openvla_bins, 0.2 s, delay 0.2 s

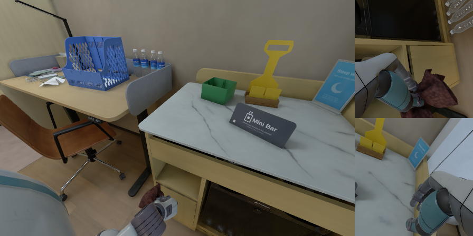R 489 18 230, 0 82 57, 64 -43 63, 30, tips 21 33 153, 30 83 155, 6 83 155. L -88 410 637, -47 28 83, -88 -6 -48, 2, tips 27 -40 155, 31 -69 157, 5 -55 151. Base. Head 40 34. Camera 1230, 0 -82 -57

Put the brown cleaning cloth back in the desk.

128 128 128 128 128 128 64 128 128 128 128 128 128 128 128 128 91 107 138 117 119 107 0 128 128 128 128 128 128 128 128 128 128 128 128 128 128
